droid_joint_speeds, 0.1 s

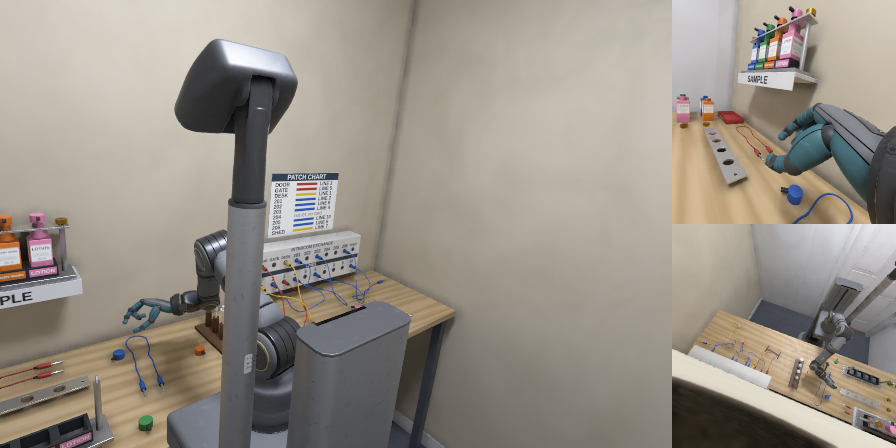R joints -11 50 -22 98 -71 -79 79, 542 150 151, -6 77 -64, 78 43 45, 16, tips 13 20 104, 13 59 105, 6 37 62. Torso joints 578. Base. Camera -518 433 777, 69 -68 -26, -67 -73 11

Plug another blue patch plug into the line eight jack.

[-0.03, 0.46, -0.16, -0.94, -0.82, -0.37, 0.29, 0.80, 0.000, 0.000, 0.000, 0.000, 0.000, 0.000, 0.000, 0.000, 0.000, 0.000, 0.000, 0.000, 0.00]
